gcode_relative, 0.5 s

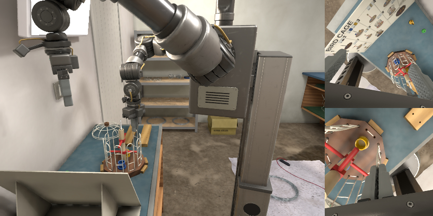R 436 -41 1006, 1 1 -100, -33 -94 -1, 3. L 460 340 1285, 0 0 -100, 72 -70 0, 110. Base. Camera 22 800 1451, 29 -90 -34, -95 -30 -1

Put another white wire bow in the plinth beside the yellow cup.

T1 G91 G1 X0.3 Y0.5 Z-3.3 A0.1 B0.0 C0.6 S0.0
